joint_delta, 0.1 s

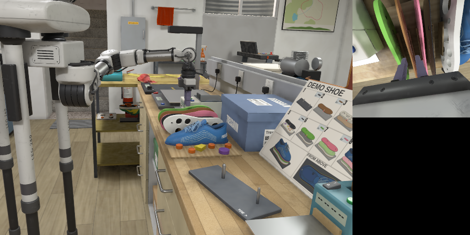R joints -89 103 84 95 -103 -95 -19, 641 342 134, 1 0 -100, 22 -98 0, 22. Torso joints 685. Base. Camera 626 -1043 445, -2 96 -27, 100 4 4

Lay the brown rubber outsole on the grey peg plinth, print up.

R497485520509516519499500 B500500500
